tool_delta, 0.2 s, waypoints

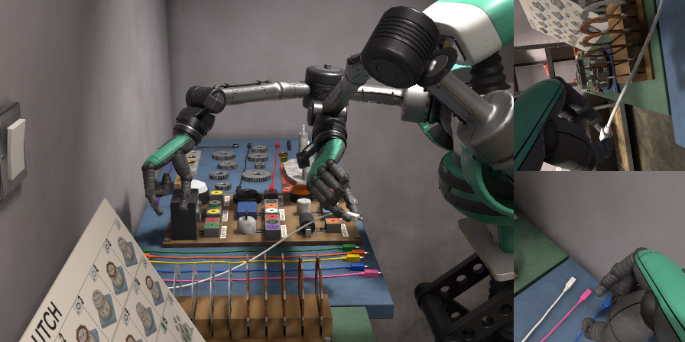R -166 462 1296, 15 93 -35, -93 1 -37, 17, tips 15 25 124, 15 69 126, 6 44 75, -10 40 66, -21 39 60. L 154 451 1218, 54 64 -54, 70 0 71, 1, tips 15 -35 124, 16 -58 125, 7 -44 66, -10 -42 58, -21 -41 53. Base. Camera 591, 0 29 96, 100 2 0

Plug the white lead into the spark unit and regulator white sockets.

R497499507500500501499t500500500i500500500m500500500r499500500l500499500 L484492481515500513499t501494498i501506498m500500500r500500500l500499500 B500500500
